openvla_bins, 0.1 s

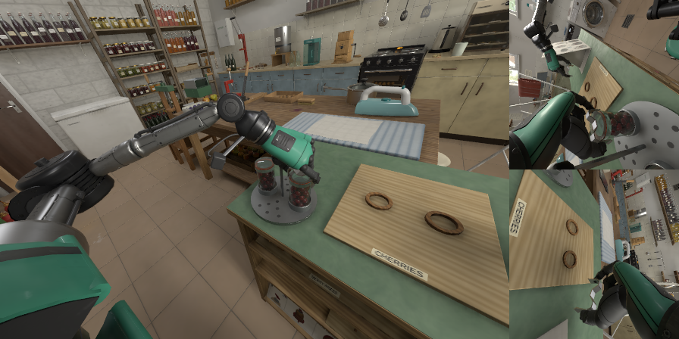R 448 77 240, 60 58 55, -21 -55 81, 40, tips 16 9 124, 15 84 125, 6 45 63, -10 43 56, -22 41 51. L 111 12 413, 43 44 79, -76 -29 58, 41, tips 12 -9 124, 16 -85 126, 6 -45 63, -10 -43 56, -22 -42 50. Base. Camera 382, -14 -80 -58

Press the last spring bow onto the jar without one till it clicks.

128 128 128 128 128 128 66 128 128 128 128 128 128 128 128 128 128 128 128 128 128 128 128 129 129 128 128 128 69 128 128 128 128 128 128 128 128 128 128 128 128 128 128 128 128 128 128
